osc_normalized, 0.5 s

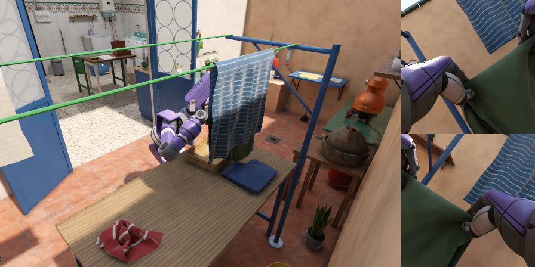R 554 -95 316, 72 17 -67, 65 16 74, 1, tips 19 44 122, 22 62 127, 4 58 125, -13 54 123. L 555 92 316, 71 -18 -68, -66 16 -74, 2, tips 18 -42 122, 19 -60 126, 3 -58 125, -13 -53 122. Base. Camera 1145 -1168 995, -54 68 -50, 77 63 4

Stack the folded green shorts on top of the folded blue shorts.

[0.000, 0.000, 0.000, 0.000, 0.000, 0.000, 1.00, 0.000, 0.000, 0.000, 0.000, 0.000, 0.000, 0.000, 0.000, 0.000, 0.000, 0.000, 0.000, 0.000, 0.000, 0.000, 0.000, 0.000, 0.000, 1.00, 0.000, 0.000, 0.000, 0.000, 0.000, 0.000, 0.000, 0.000, 0.000, 0.000, 0.000, 0.000, 0.032, 0.058, 0.000]
